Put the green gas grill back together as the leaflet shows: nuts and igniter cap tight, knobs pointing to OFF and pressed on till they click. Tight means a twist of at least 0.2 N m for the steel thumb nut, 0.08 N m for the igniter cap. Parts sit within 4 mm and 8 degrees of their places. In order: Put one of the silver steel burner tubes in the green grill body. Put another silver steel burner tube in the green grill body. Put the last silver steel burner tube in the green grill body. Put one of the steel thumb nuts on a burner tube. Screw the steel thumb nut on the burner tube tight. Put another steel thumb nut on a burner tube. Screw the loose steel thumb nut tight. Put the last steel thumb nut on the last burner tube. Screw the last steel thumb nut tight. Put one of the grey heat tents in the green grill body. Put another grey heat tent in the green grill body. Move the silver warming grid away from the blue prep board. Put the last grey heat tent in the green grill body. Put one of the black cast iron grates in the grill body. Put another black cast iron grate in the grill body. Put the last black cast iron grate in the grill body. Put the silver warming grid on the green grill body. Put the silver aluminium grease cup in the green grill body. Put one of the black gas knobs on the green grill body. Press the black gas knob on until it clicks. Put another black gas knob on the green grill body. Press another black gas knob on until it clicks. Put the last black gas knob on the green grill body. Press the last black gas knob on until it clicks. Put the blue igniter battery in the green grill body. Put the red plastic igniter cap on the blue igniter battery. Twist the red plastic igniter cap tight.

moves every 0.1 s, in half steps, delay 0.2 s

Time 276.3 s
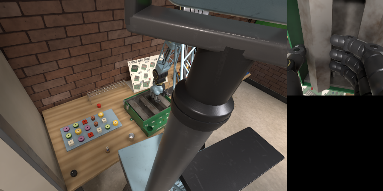C542 R545707473508599511421513440049t500426680i530499668m500499668r470498668e548535415

R498510501495500497500e484512511
R498510501497500497500e484510509
R498508501e490508507
R500508500e493506506
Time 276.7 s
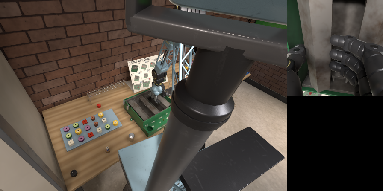C542 R545710474510599508421513440049t500426680i530499668m500498668r470498668e546537417

R500508500e493506506
R499508498e493506506
R499508498e493508506
R502510499e493508506
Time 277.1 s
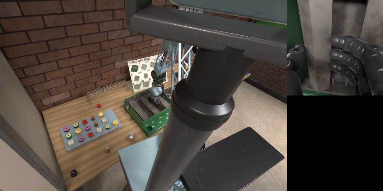C542 R544712474511599508421513440049t500426680i530499668m500498668r470498668e545539419

R500508500e493508506
R500508500e493506506
R500508500e492508507
R500510500e493508506
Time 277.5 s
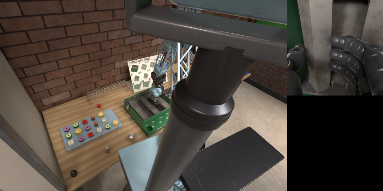C542 R544714474510599508421513440049t500426680i530499668m500499668r470498668e545540420

R499508498e493508506
R499506498e493506504
Re494504502
R500498500
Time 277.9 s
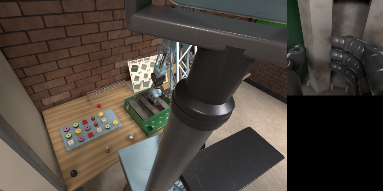C542 R544716474511599508421513440049t500426680i530499668m500498668r470498667e544542422

hold
hold
hold
hold
hold
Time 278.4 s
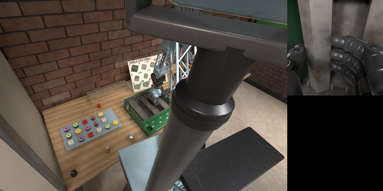C542 R544717474511599508421513440049t500426680i530499668m500498668r470498667e544542422

Rt500506500i500505504m500505504r500504504
Rt500491495i500506504m500506504r500506504
Ri500507505m500507505r500507505
Rt500488495i500505504m500505504r500506504
R500502500i500500501m500500501r500500502
Rt500493498i500497499m500497499r500497499
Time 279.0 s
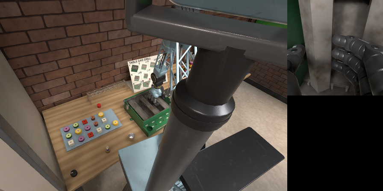C542 R545716474511599508421513440059t500421677i530504672m500504672r470503671e544542422

Rt500491498i500496498m500496498
hold
Rt500491498
Rt500490497
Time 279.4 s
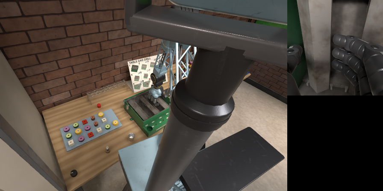C542 R544717473511599508421513440062t500417676i530503673m500503673r470503672e543542422

Rt500488496
Rt500487495
R505496503t500486494
R505482503t500485493
R506462505t500485493
R506444505t500485493
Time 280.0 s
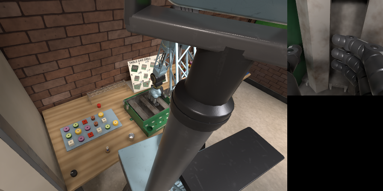C542 R544716473511599508421513440063t500416676i530502672m500502672r470502672e543542422

R506436505t500485493
R506436505t500485494
R508444506t500487495
R501468502t500505503
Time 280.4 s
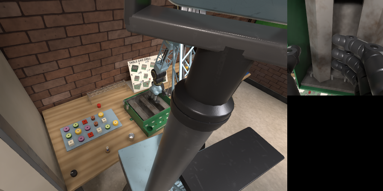C542 R544707473510599508421513440064t500415675i530502672m500502672r470502672e547535415

R498488501t500512505
Rt500513505
Rt500509503
R502498501498502501500t500518501i500524505m500524505r500524505
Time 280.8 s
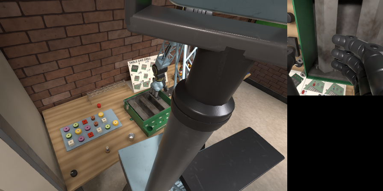C542 R545699474511599508421513440071t500408673i530502672m500502672r470502672e549531410

R515482502498510501500t500519501i500530506m500531506r500530506
R537466504499522502500t500518500
R573466506499540502500t500514500
R605480509497558505500t500513500m500504500
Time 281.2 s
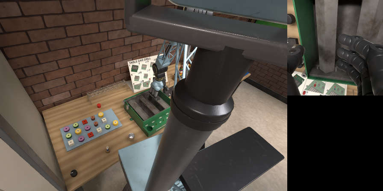C542 R546698474511599507419513442071t500426676i530520677m500520677r470520676e550530409

R622494510498570507500t500512500i500502500
R632498511500576506500t500512500
R634498511500578506500t500512500
R634500511500578506500t500512500r500501500
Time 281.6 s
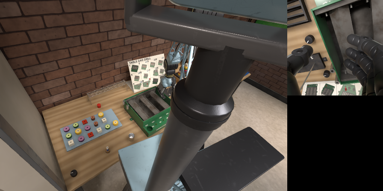C542 R566693475509600502403509478067t500442676i530532678m500532678r470532678e560529407

R634500511502576506500t500512500
R634500509502576506500t500512500
R634502509503576503500t500502500i500498500m500499500r500499500
R628512510505574503500t500508498i500495499m500495499r500495499
